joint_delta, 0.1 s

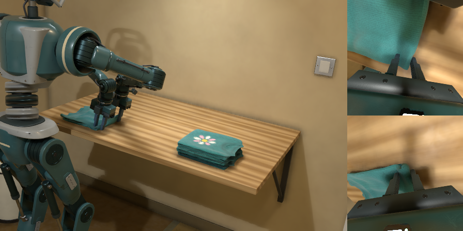R joints 64 34 -92 94 -107 65 62, 437 -89 818, 0 22 -98, -1 -98 -22, 30. L joints 75 -14 -114 81 -100 81 -79, 305 -94 818, 1 23 -97, 2 -97 -23, 30. Torso joints 445. Base. Camera -1075 -1221 1544, 83 44 -35, 49 -87 7

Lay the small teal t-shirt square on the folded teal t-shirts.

R499496499498498500502495 L500502498501499500500496 B500500500
